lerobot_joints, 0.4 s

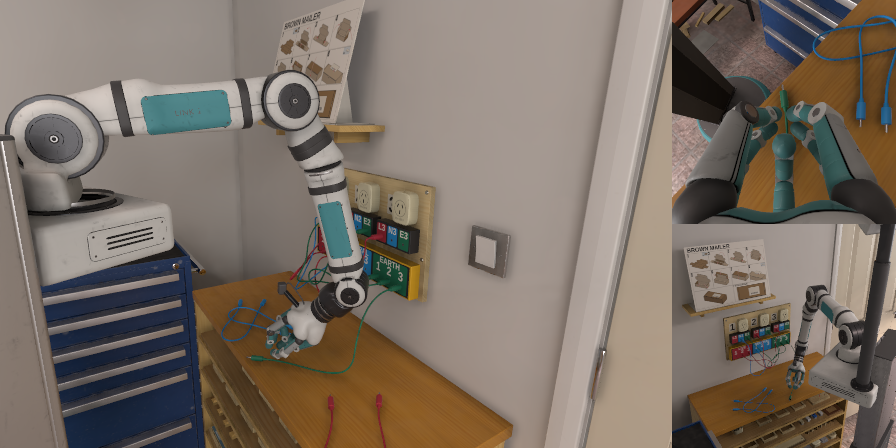R joints 33 74 91 -147 -57 155, 423 -99 51, -21 68 -70, 73 -37 -57, 21, tips 0 -18 147, 17 -5 147, 10 13 147, 12 -17 93, -15 -5 147. Torso joints 942. Camera -250 -697 593, 81 53 -26, 55 -84 2
{"j1.pos": 33.0, "j2.pos": 74.0, "j3.pos": 90.9, "j4.pos": -147.2, "j5.pos": -57.4, "j6.pos": 155.0, "grip.pos": 13, "thumb_x.pos": 0.0, "thumb_y.pos": -17.9, "thumb_z.pos": 146.7, "index_x.pos": 17.5, "index_y.pos": -5.4, "index_z.pos": 146.7, "middle_x.pos": 9.6, "middle_y.pos": 13.5, "middle_z.pos": 146.7, "ring_x.pos": 12.4, "ring_y.pos": -16.7, "ring_z.pos": 93.4, "little_x.pos": -15.3, "little_y.pos": -5.0, "little_z.pos": 146.9, "t1.pos": 942.0}

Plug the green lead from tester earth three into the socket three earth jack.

{"j1.pos": 32.8, "j2.pos": 74.2, "j3.pos": 91.1, "j4.pos": -146.7, "j5.pos": -56.9, "j6.pos": 154.8, "grip.pos": 13, "thumb_x.pos": 0.0, "thumb_y.pos": -18.0, "thumb_z.pos": 146.7, "index_x.pos": 17.4, "index_y.pos": -5.3, "index_z.pos": 146.7, "middle_x.pos": 8.9, "middle_y.pos": 14.0, "middle_z.pos": 147.1, "ring_x.pos": 12.5, "ring_y.pos": -16.8, "ring_z.pos": 93.4, "little_x.pos": -15.2, "little_y.pos": -5.0, "little_z.pos": 146.9, "t1.pos": 942.0}
